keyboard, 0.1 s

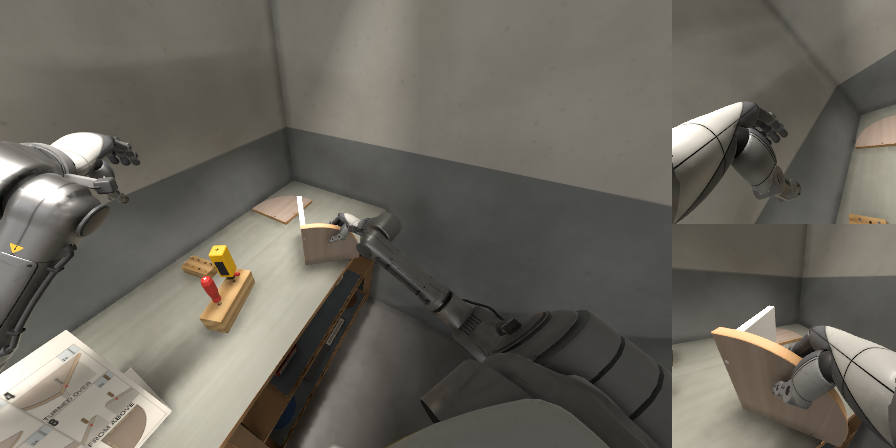R -18 566 607, -60 80 4, -22 -21 95, 11, tips 16 37 133, 25 65 136, 7 64 135, -11 63 131. L -434 235 429, -22 83 51, 15 54 -83, 70, tips 12 -8 133, 25 -94 135, 7 -94 135, -11 -95 132. Base. Head -30 40. Camera 714, 0 64 77, 100 0 0

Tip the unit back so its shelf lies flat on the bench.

R> d2 f2 s8 i3 j1 x11
